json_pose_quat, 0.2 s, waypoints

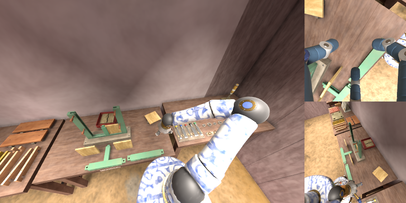R 420 -14 251, 33 -1 -94, -94 1 -33, 62, tips 0 -39 146, 34 20 147, -33 20 147. Base. Head -10 43. Camera 21 136 942, 72 -13 -68, -18 -98 0
{"arm": {"position": [0.420, -0.014, 0.251], "rotation": [0.116, -0.695, 0.700, -0.121], "gripper": 0.062, "thumb": [0.000, -0.039, 0.146], "index": [0.034, 0.020, 0.147], "middle": [-0.033, 0.020, 0.147]}, "base": [0.000, 0.000, 0.000], "head": [-0.178, 0.750]}

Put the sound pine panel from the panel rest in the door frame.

{"arm": {"position": [0.439, -0.005, 0.227], "rotation": [0.130, -0.693, 0.687, -0.176], "middle": [-0.034, 0.020, 0.147]}}
